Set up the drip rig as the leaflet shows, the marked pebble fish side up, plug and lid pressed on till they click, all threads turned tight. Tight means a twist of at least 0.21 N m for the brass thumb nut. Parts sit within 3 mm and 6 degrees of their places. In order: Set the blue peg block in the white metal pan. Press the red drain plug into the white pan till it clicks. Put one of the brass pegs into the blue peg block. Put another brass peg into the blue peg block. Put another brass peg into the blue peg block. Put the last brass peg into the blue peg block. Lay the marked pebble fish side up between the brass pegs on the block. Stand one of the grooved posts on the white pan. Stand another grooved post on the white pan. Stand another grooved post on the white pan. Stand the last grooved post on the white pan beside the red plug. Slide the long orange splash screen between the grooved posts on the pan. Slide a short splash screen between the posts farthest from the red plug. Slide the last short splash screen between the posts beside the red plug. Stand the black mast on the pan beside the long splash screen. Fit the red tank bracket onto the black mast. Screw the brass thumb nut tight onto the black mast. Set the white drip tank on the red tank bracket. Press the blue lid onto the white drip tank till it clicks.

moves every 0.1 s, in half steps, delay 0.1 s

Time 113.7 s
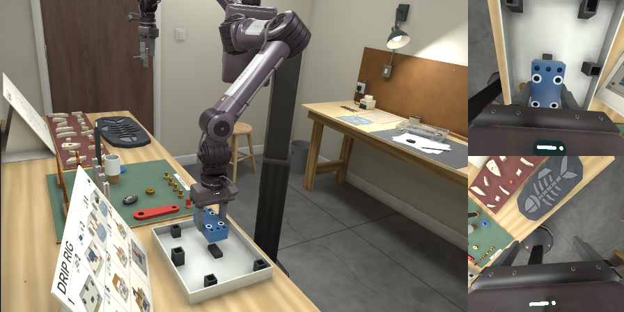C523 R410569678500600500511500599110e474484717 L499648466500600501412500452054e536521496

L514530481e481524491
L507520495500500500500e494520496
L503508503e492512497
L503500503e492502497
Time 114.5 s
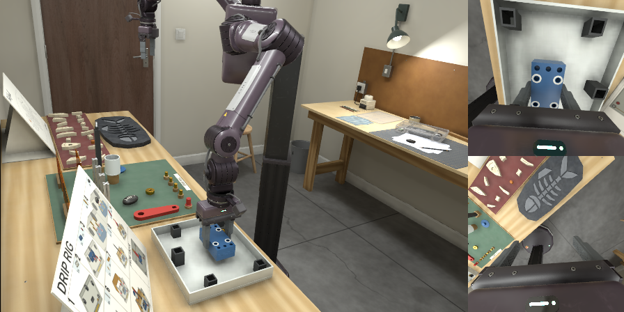C523 R410569678500600500511500599110e474485717 L502655462500600500413500451054e533524495

hold
L502498506
hold
hold
hold
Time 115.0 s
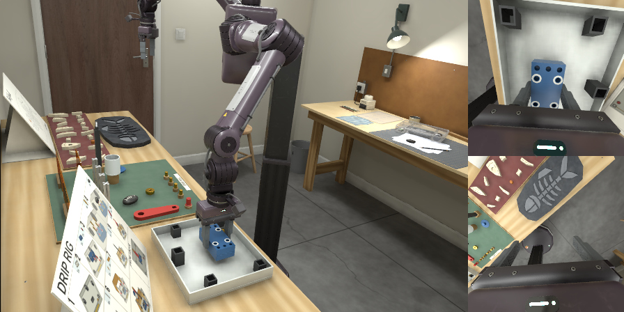C523 R410569678500600500511500599110e474485717 L502655462500600500413500451054e533524495

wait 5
L500498500
L499498498
L499500498
L501504502
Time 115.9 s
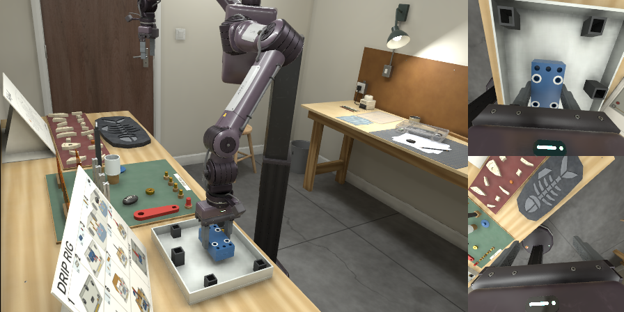C523 R410569678500600500511500599110e474485717 L501655462500600500413500451054e533525495

L501506502
L503506501
L503506503
L503508503
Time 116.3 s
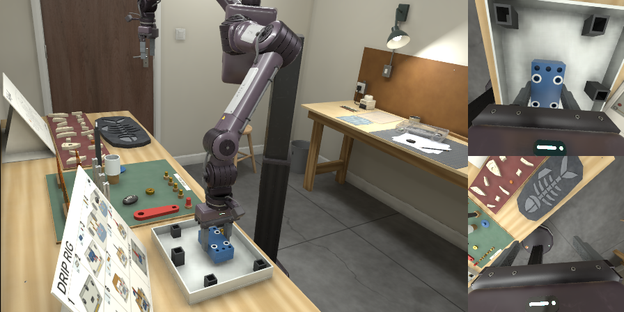C523 R410569678500600500511500599110e474485717 L501657462500600500413500451054e532526494

L501508502
L500508500
L503506501
hold
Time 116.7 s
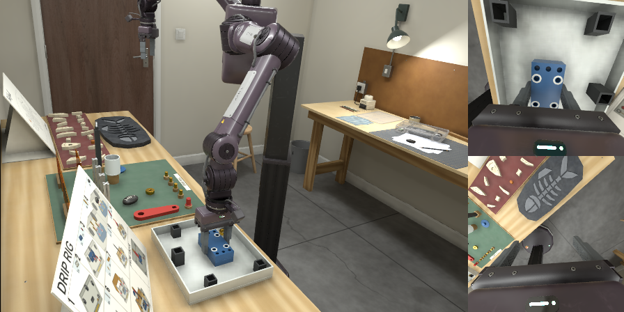C523 R410569678500600500511500599110e474485717 L501659462500600500413500451054e530527494

hold
L501498502501500502518
hold
hold
L503500501500500500500
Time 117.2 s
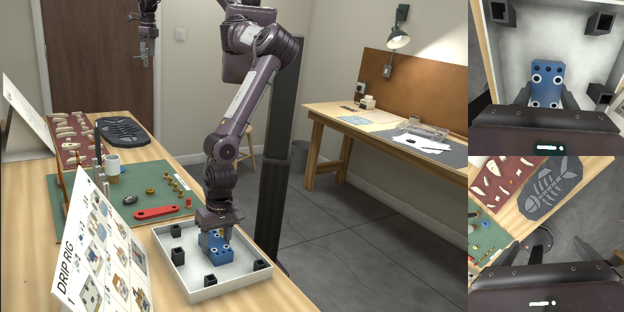C523 R410569678500600500511500599110e474485717 L501659462500600500413500451054e530527494

hold
hold
hold
hold
L502478504
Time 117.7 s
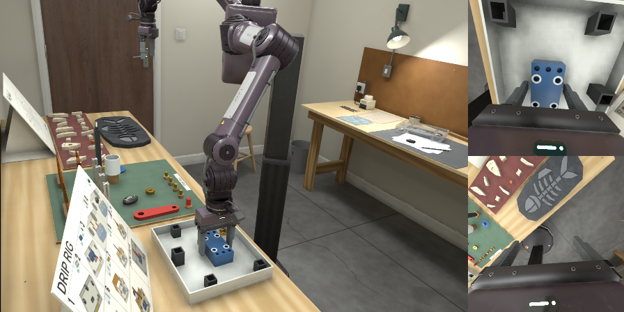C523 R410569678500600500511500599110e474485717 L501660462500600500413500451072e530527494

L501458508500500500460
L496456526500500500460
L483462548500500500460e524480511
L470472573e522488510
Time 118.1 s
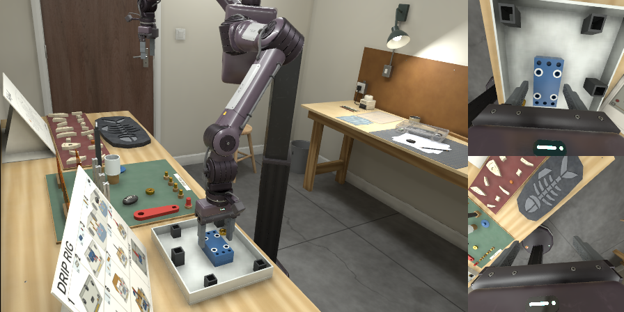C523 R410569678500600500511500599110e474485717 L500652465500600500413500451072e536522496

L463482592e511494506
L459490600500502500467e505500502
L460492601e502506499
L458490602
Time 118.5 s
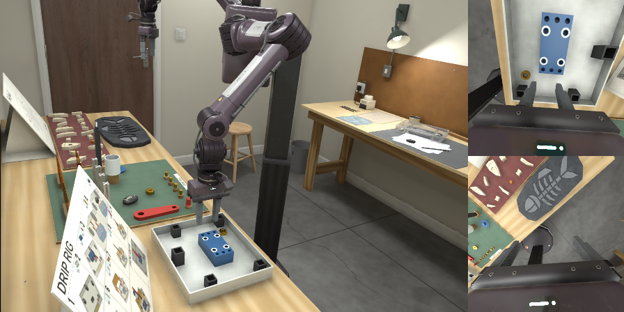C523 R410569679500600500511500599110e474484717 L491648485500600500412500452028e538521497

L458490602
L460490601
L461492599e461520484
L468500583500502500500e456522484
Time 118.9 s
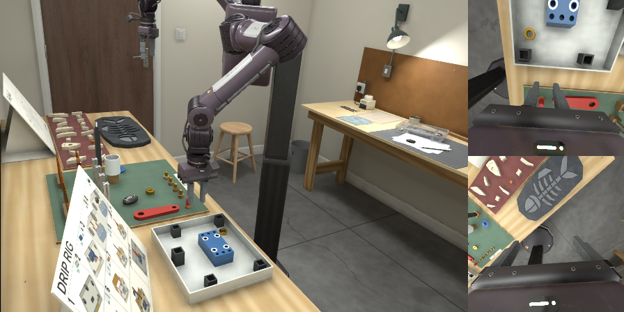C523 R410569678500600500511500599110e474485717 L482647507500600500412500452028e532524494

L475508565e445516482
L486516539e444506485
L495518519e457504490
L501510508e476502495
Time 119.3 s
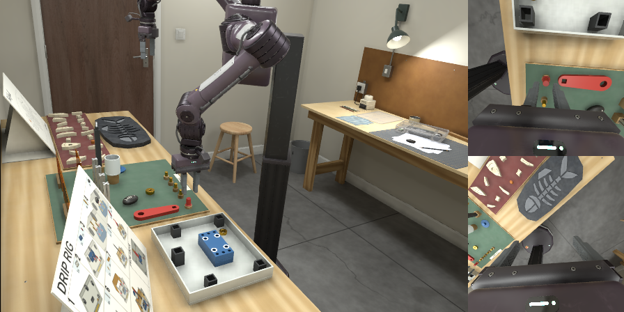C523 R410569678500600500511500599110e474485717 L477649519500600500412500453028e521526491

hold
L503498501
hold
L503500501
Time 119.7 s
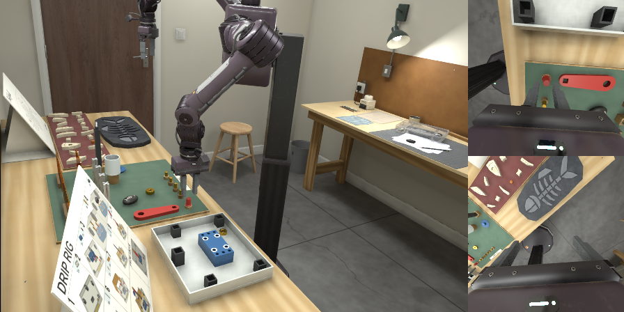C523 R410569678500600500511500599110e474485717 L477650519500600500412500453028e521526491

L501510502
L501522502
L503528501e455500495
L503530501e450500495
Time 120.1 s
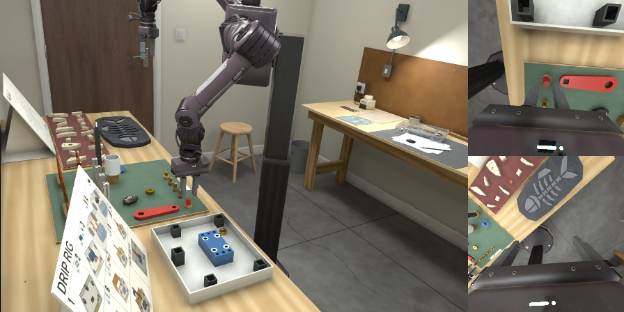C523 R410569678500600500511500599110e474484717 L477654519500600500412500453028e515526490

L503524501e462506497
L501514502e473506498
L503506501
hold
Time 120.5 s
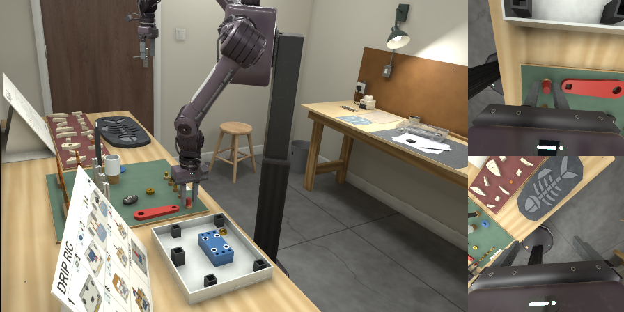C523 R410569678500600500511500599110e474484717 L477658520500600500412500453028e509527490

hold
L501498502500500500472
hold
hold
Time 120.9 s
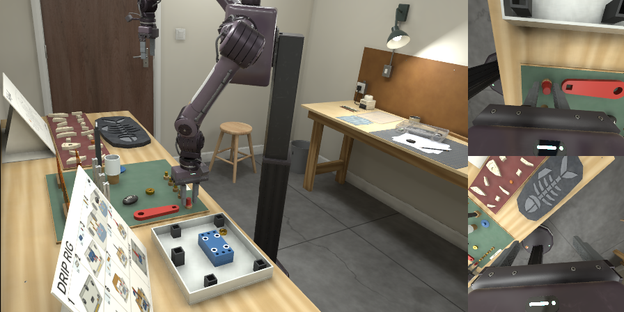C523 R410569678500600500511500599110e474484717 L477658520500600500412500453028e509527490

L503498501
hold
hold
hold
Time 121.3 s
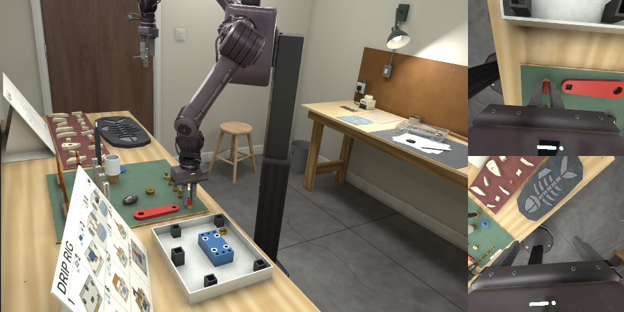C523 R410569678500600500511500599110e474484717 L477658519500600500412500453014e509527490

hold
L503478501
L506458498
L519448483
L534448466
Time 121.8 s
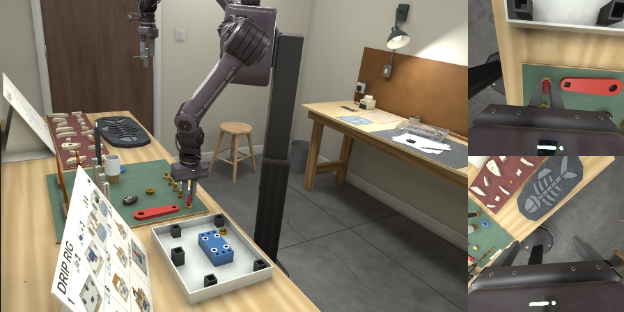C523 R410569678500600500511500599110e474484717 L477653519500600500412500453014e518523491

L551460446
L562474431
L567486422500498500500e561462526
L569494421e547474524
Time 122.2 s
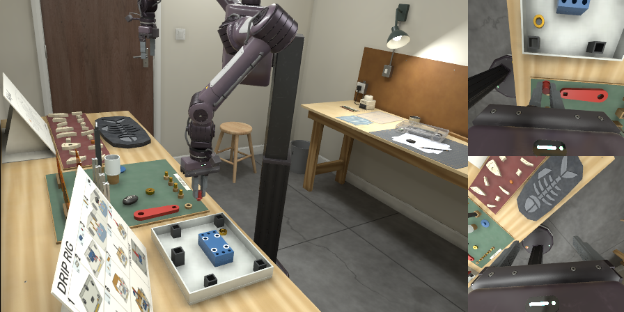C523 R411569678500600500511500599110e474484717 L489645506500600500412500453014e533513496

L568506424e529482516
L566516429e509492507
L551526446e499506498
L535534464
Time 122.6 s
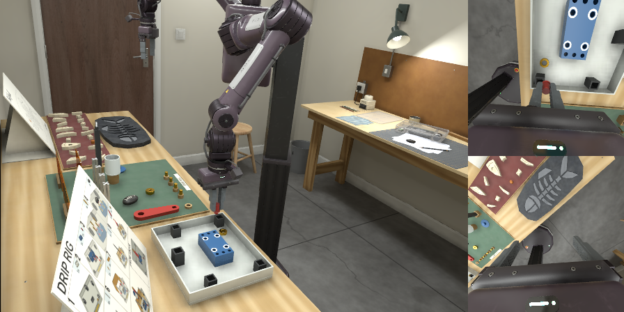C523 R410569678500600500511500599110e474485717 L503647489500600500412501452014e537512498

L516532482
L507524495
hold
hold
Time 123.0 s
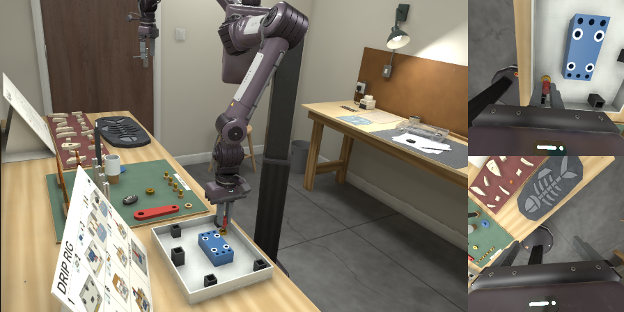C523 R410569678500600500511500599110e474485717 L506654485500600500412501452014e534515496

L503498503501498502500
hold
L503498501500500500500
L500498500
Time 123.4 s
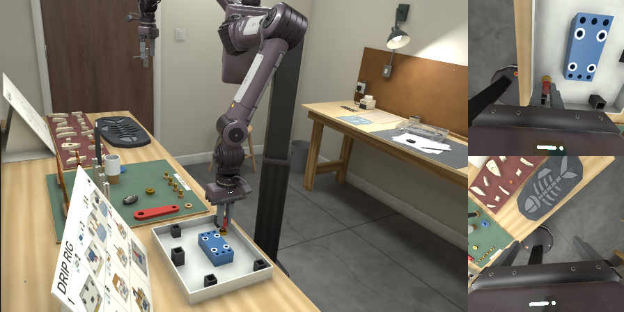C523 R410569679500600500511500599110e474485717 L506654486500600501413500451014e535515497

hold
hold
hold
hold
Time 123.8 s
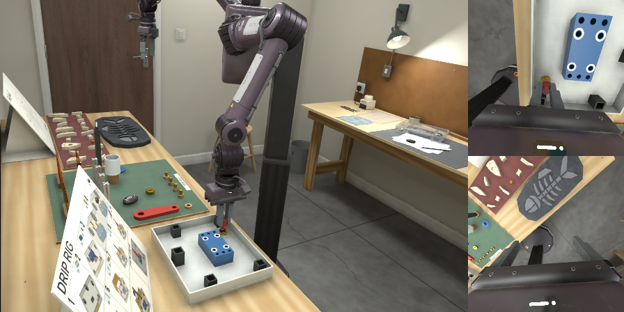C523 R410569678500600500511500599110e474485717 L506654486500600501412500452014e534515496

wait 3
L503500501
L503502503
L503502503
L503504501
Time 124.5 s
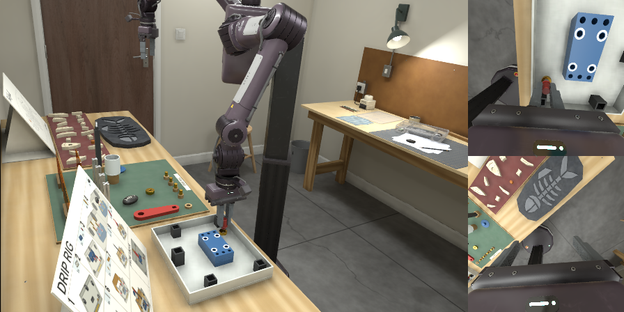C523 R410569678500600500511500599110e474485717 L506654486500600501412500452014e534515496

L501506502
L501508502
L503508501
L503508501
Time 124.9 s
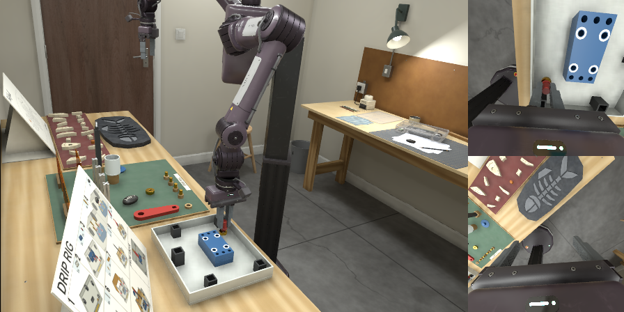C523 R410569678500600500511500599110e474485717 L506656486500600501412501452014e533517496

L501508502
L503510501
L503510501
L503510501
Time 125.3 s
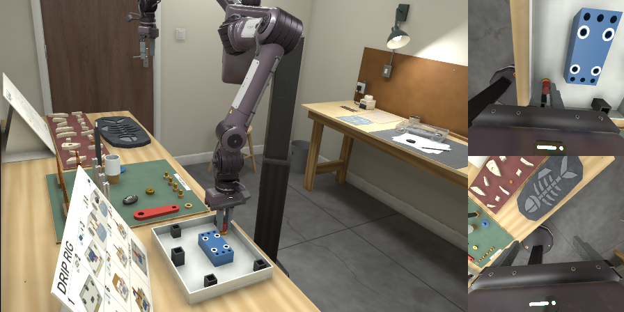C523 R410569679500600500511500599110e474485717 L506658485500600500412500452014e532518495

L503514501
L503518501
L502500499
L503500501
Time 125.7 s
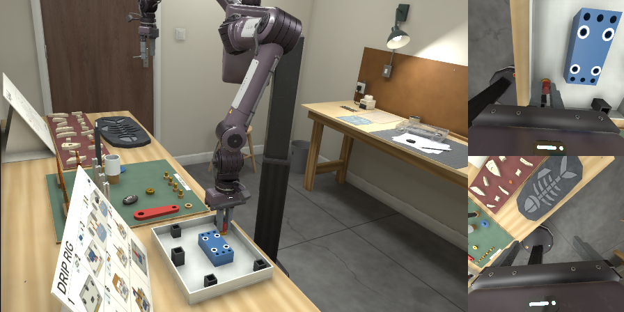C523 R410570679500600500511500599110e474485717 L506658485500600500412500452014e531518495

hold
hold
hold
hold
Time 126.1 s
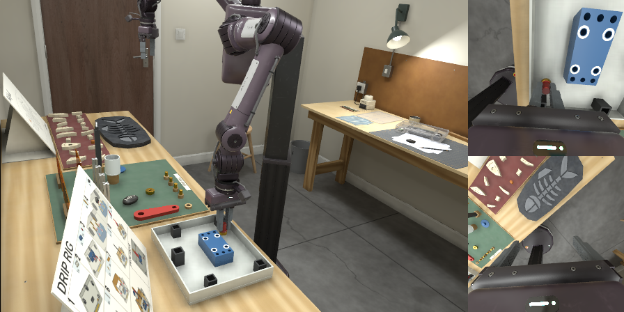C523 R410569679500600500511500599110e474485717 L506658485500600500412500452014e532518495

L503500501500500500514
hold
hold
hold
L502500504
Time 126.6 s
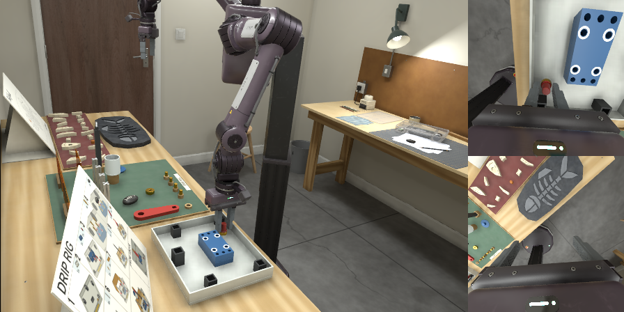C523 R410569678500600500511500599110e474485717 L506658485500600500413500452028e531518495

L502498504
hold
hold
hold
hold
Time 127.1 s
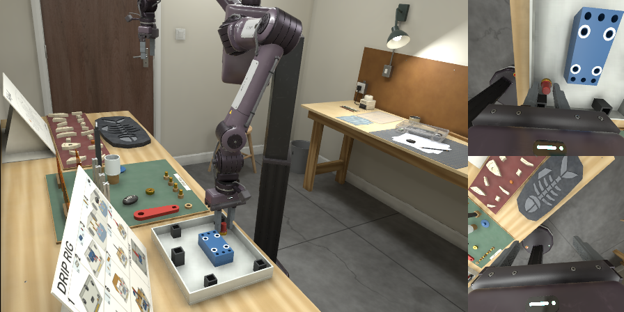C523 R410569678500600500511500599110e474485717 L506658486500600500413500452028e532518495

hold
hold
L503498501
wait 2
L503480501
L500460504500500500496
L490458522
L472464542
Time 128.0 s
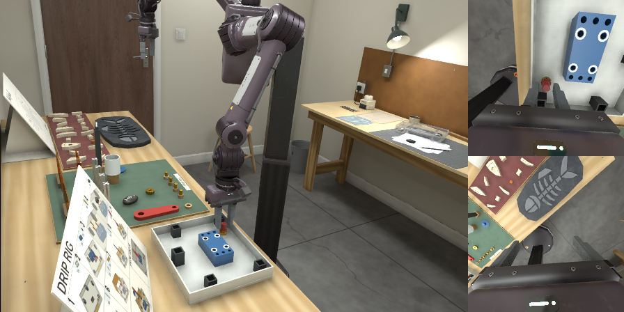C523 R410569678500600500511500599110e474485717 L506653486500600500413500452028e535513497

L455476562
L442488579e485514491
L436494585e481524486
L434494586
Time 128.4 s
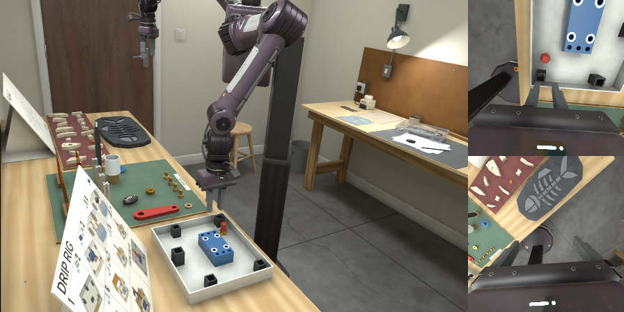C523 R410569679500600500511500599110e474485717 L495648501500600500413500452024e533515496

L437496587500502500500
L437496587
L437496587
L438496585499500503500
